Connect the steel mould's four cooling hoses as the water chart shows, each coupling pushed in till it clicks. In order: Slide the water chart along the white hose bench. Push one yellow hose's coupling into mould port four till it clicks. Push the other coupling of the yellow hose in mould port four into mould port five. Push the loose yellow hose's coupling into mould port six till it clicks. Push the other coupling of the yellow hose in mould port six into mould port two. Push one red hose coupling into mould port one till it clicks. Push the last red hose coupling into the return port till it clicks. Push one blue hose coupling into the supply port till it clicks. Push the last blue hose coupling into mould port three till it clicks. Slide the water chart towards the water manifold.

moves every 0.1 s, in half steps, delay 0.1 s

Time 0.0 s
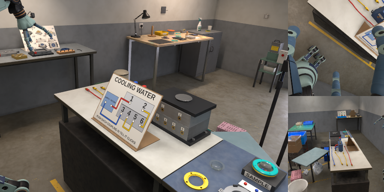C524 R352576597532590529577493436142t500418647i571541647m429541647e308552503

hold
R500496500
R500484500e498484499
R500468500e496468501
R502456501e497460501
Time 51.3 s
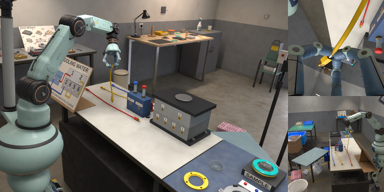C524 R464607603510581442597504523004t500484632i500503632m492507632e414546566

R569454422490494499500
R579464423492490500500
R583474426492486498500
R587478425492484498500m523485476
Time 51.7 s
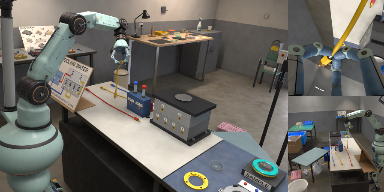C524 R481599586514577438595506529004t500484632i500503632m492507632e417543558

R587480425494482499500
R586482427496482499500
R589482425495482497500
R591482426495482497500
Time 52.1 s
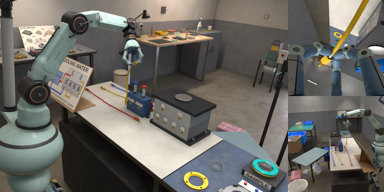C524 R500595569522574437591507540004t500484632i501503632m492507632e421541551

R589482425495482497500
R587482425497482497500
R586486423497482497500
R586492421497480497500
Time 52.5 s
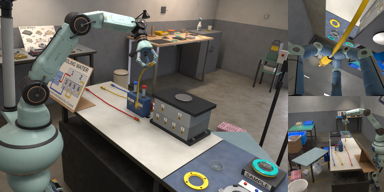C524 R519591552531572438586507551004t500484632i500503632m492507632e427542545

R585496418499476498500
R579502417500476500500
R575510414502474500500
R574518411504472501500
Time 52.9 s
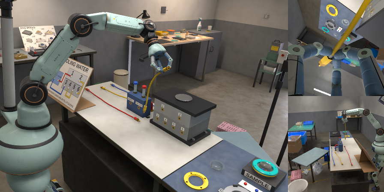C524 R539592531542572445574508567004t500484632i500503632m492507632e431542537

R570524410504470501500
R566530409505468503500
R560536408505468503500
R558540407507468504500
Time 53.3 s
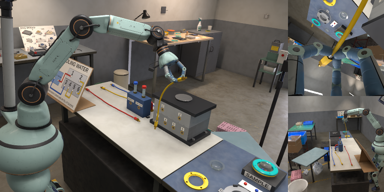C524 R552597514550575457559508581004t500484632i500503632m492507632e435542527

R558542409507466506500
R557546411505464505500
R550556418504462507500
R540566432506458510500
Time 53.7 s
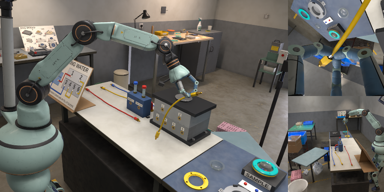C524 R564610493554581476531507595004t500484632i500503632m492507632e444548516

R519578464505454512500
R497586495505452514500
R474586529503454513500
R460582552501460511500
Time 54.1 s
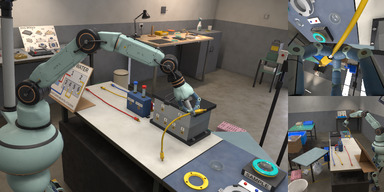C524 R564626493551586495500506600004t500484632i500503632m492507632e448553510

R452576566501466511500
R449574572501468511500
R449570572499468510500t500519487i478485475m521486479
R449570572497468512500t500521485i476484471m523485476
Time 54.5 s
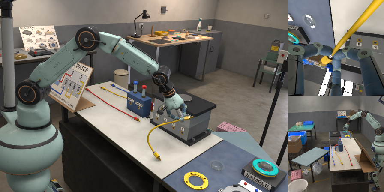C524 R551645511543590508471505596004t500484632i500503633m491507632e447551513

R449570572497468512500t500520486i478484474m521486478
R449570572497468512500t500517489i481486479m518488483
R449570572498470510500t500516490i482487481m517488485
R448570574498470510500m517488484
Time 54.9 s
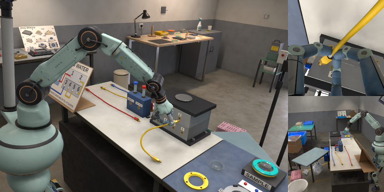C524 R540661527533593515449505586004t500484633i500503633m491507632e448552519

R449568572496468509500t500517489i481486479m518488483
R451568570496470509500t500519487i479485476m520486480
R459560564496472509500t500521485i477484472m522485477
R472548555496474507500t500520485i478484473
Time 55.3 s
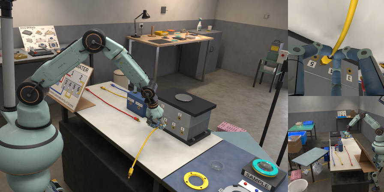C524 R530675542523596518431504572004t500484633i500503633m491507632e450556526

R490530539497478503500t500517488i482486479m518488483
R504516526500480502500t500516489i482487480m517488484
R507506512
hold
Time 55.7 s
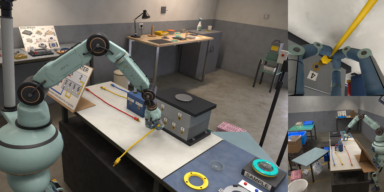C524 R530678547520596519423503564004t500484633i500503633m491507632e453560528

hold
hold
hold
hold
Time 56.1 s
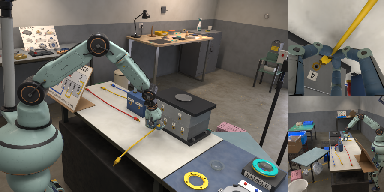C524 R530678547520596519423503564004t500484633i500503633m491507632e453560528

hold
R507492504500502500500
R515488506500504500500
R513492507500504500500
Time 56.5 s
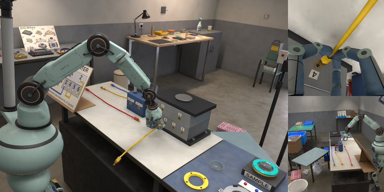C524 R531676548520596519425503566004t500484633i500503633m491507632e453560529

R508500508
R506504510
R506504510
R506502510
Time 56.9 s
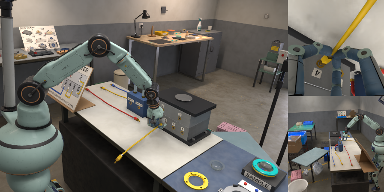C524 R533677550521596519425503566004t500484633i500503633m491507632e454562530

R506500508
R507500506t500517489i481486479m519488483
Rt500519487i479485476m521487480
Rt500521485i477484472m522485477
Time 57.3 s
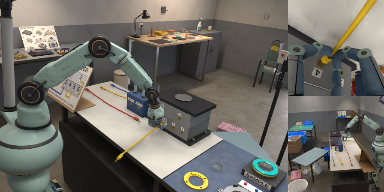C524 R534677550521596519425503566004t500484633i500503633m491507632e454562530

Rt500521483i477483470m523485475
Rt500521484
R507498504498498500500
R513498507
R516500512500498502500
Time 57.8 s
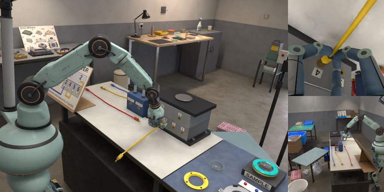C524 R534677551521596518425504566004t500484633i500503633m491507632e455563530

R515500514
R517498515
R520498517
R520498517
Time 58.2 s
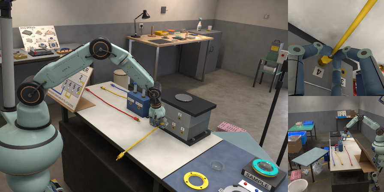C524 R536677552519596519424503565004t500484633i500503633m491507632e456565531

Ri476483471
R509500506
R504500501
R500500498
